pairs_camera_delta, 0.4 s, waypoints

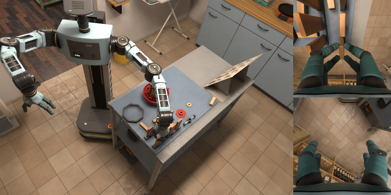R -554 57 1076, -9 59 80, 99 10 4, 112, tips 19 -66 131, 19 66 131, -19 66 131, -19 -66 131. L 79 237 1262, -9 59 80, 66 64 -40, 8, tips 19 11 132, 19 -14 132, -19 -13 132, -19 12 131. Base. Camera 1285, 9 -60 -80

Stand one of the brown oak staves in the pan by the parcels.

R: position x=+1 y=+1 z=+0 | L: position x=+1 y=-8 z=-11 rotation rx=+0.2 ry=-0.2 rz=-0.2 grip=-8 thumb thumb_x=+0 thumb_y=-16 thumb_z=-8 index index_x=+0 index_y=+24 index_z=-12 middle middle_x=+0 middle_y=+22 middle_z=-12 ring ring_x=+0 ring_y=-22 ring_z=-12 | base forward=+1 left=+0 turn_left=+0.0
